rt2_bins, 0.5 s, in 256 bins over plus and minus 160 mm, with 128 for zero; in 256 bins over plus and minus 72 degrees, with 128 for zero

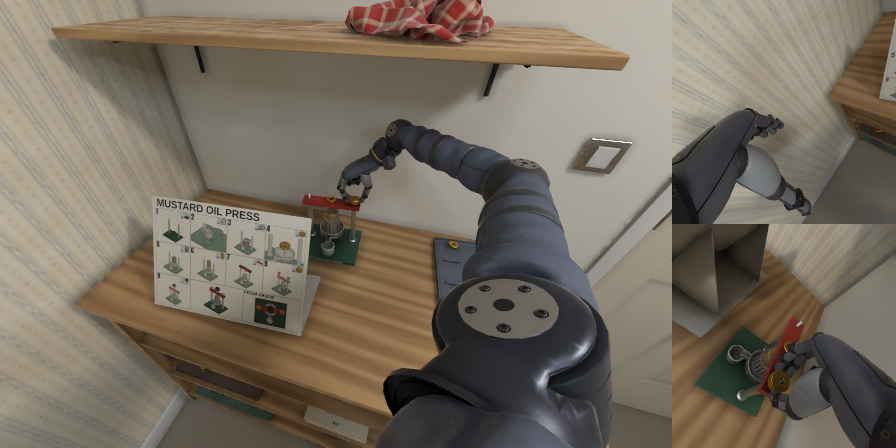R 521 -588 191, -1 0 -100, 85 53 -1, 23, tips 15 27 124, 24 66 125, 6 65 124, -10 40 61, -21 40 56. L 556 253 428, 0 0 -100, -100 0 0, 96, tips 15 12 123, 21 -106 124, 4 -106 125, -13 -107 122, -28 -104 102. Base. Head -47 41. Camera 107 -62 669, 51 -55 -66, -73 -68 0

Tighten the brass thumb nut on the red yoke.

0 128 128 128 128 128 56 232 128 130 127 128 126 127 128 127 127 127 129 126 128 129 126 128 128 128 128 128 128 0 128 128 128 128 128 128 128 128 128 128 128 128 128 128 128 128 128 128 128 128
